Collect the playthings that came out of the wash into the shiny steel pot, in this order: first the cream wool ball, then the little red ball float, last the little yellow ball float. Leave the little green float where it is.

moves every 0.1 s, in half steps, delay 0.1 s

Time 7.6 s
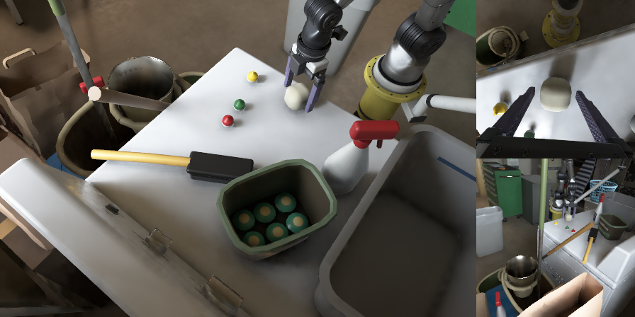C560 R548673398500600500551500414080e600566422

R500506500
hold
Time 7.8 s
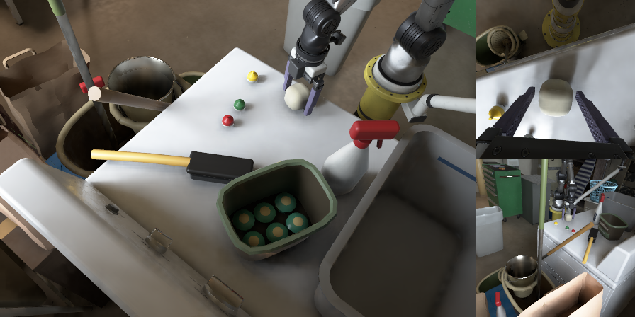C560 R548675398500600500551500414080e599566422

R500500500500500500463
hold
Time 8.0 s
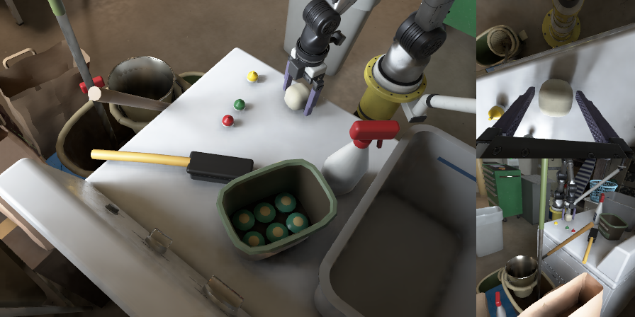C560 R548675398500600500551500414080e599566422

hold
hold
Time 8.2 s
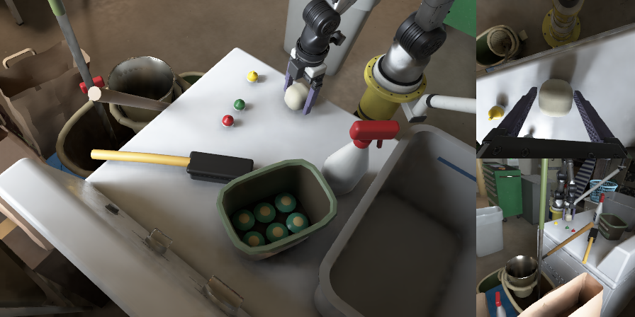C560 R548675398500600500551500414058e599566422

hold
hold
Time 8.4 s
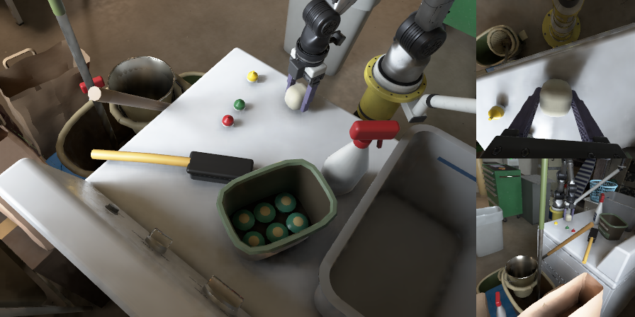C560 R548675398500600500551500414050e599566422

hold
hold
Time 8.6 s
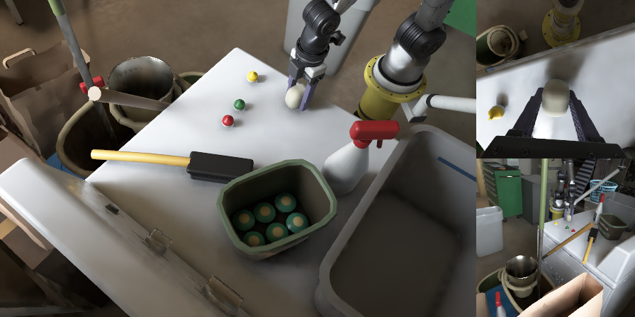C560 R548675398500600500551500414046e599566422

R493484506500500500496
R486468511500498500500
R476462518501490503505
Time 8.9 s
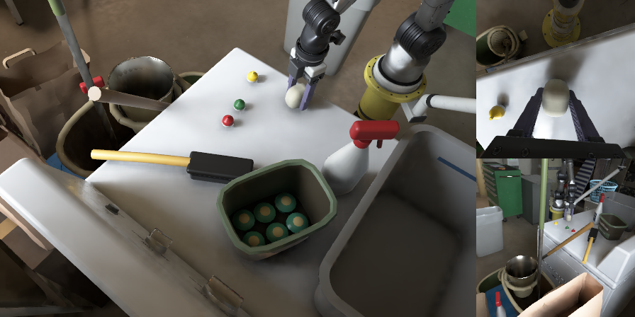C560 R548674398500600500551500414045e600566423

R469464523501482503500
R467466524500480504505
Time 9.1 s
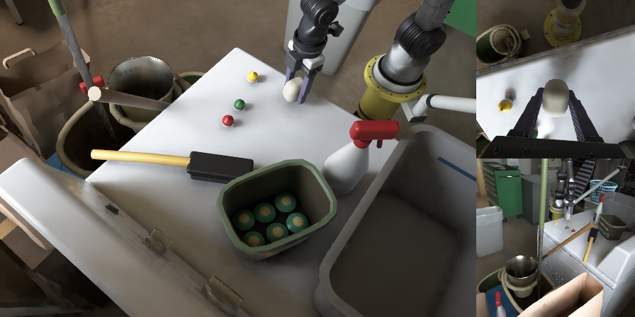C560 R545670400499600500554500416044e601565424

R470474521501482503500
R481486513501490503500
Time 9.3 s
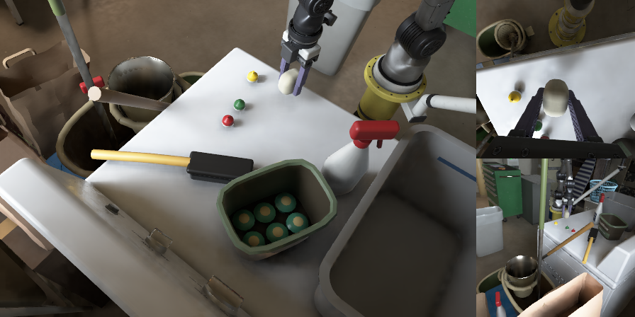C560 R542666403498600500560501420043e601565425

hold
R500500500502500501505
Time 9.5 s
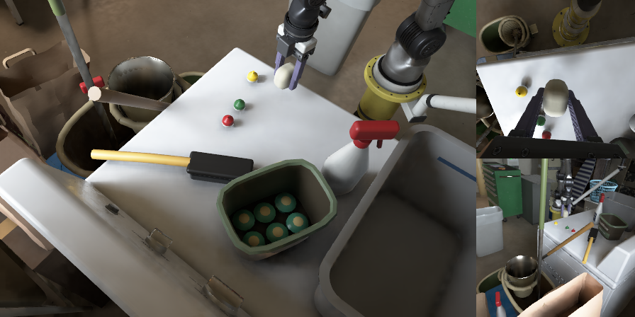C560 R539664404497600500564502423043e600565426

hold
hold
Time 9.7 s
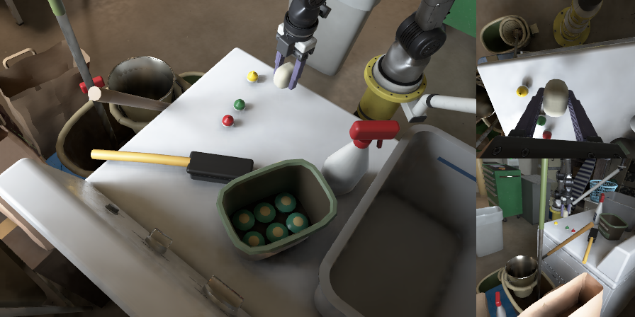C560 R539664404497600501564502423042e600565426

R475486515499486502500
R450472532500472504500
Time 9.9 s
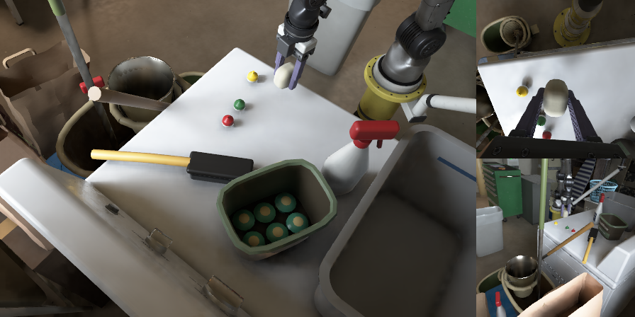C560 R539664404497600501564503423042e600565426

R436472541501466507500
R434476542503466508500
